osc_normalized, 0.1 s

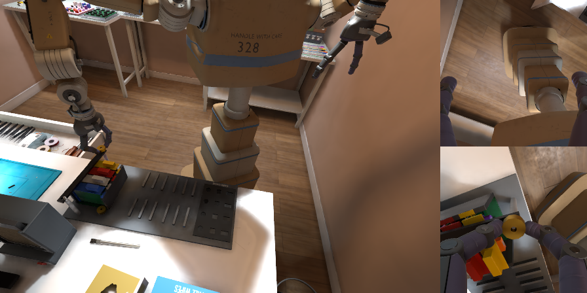R 89 -584 121, 0 0 -100, -61 79 0, 19, tips 0 -18 146, 0 18 146. L 281 144 438, 0 0 -100, 0 -100 0, 126, tips 0 75 146, 0 -74 147. Base. Camera 682 -431 689, -61 33 -72, 38 92 11

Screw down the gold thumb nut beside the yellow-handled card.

[0.000, 0.000, 0.000, -0.001, 0.004, -0.349, 0.93, 0.000, 0.000, 0.000, 0.000, 0.000, 0.000, 0.000, 0.000, 0.000, 0.000, 0.000, 0.000, -1.00, 0.000, 0.000, 0.000, 0.000, 0.000, 0.000, 0.000, 0.000, 0.000]
